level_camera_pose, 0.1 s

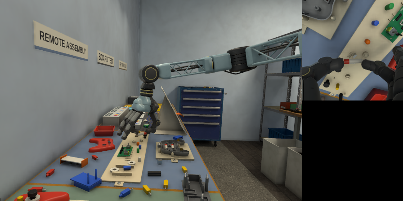R -35 258 899, -8 100 -4, -87 -9 -48, 37, tips 0 -31 158, 30 99 175, 0 29 160, -30 99 174. Camera 1103, 0 11 99, 100 -3 0
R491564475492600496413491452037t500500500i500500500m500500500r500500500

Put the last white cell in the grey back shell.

R495564471492600498402492481022t500504499m500495498r500496502
